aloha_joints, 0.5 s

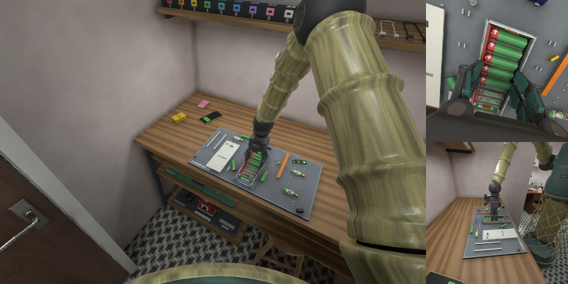R joints 119 3 -2 95 0 -24 32, 771 -262 55, 0 0 -100, -57 -82 0, 64. Torso joints 794. Base. Camera 133 -7 797, 72 -5 -69, -7 -100 0
[2.074, 0.049, -0.028, 1.654, -0.001, -0.420, 0.553, 0.57, 0.794, 0.000, 0.000, 0.000]

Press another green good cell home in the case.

[2.077, 0.045, -0.030, 1.659, 0.000, -0.415, 0.555, 0.70, 0.794, 0.000, 0.000, 0.000]
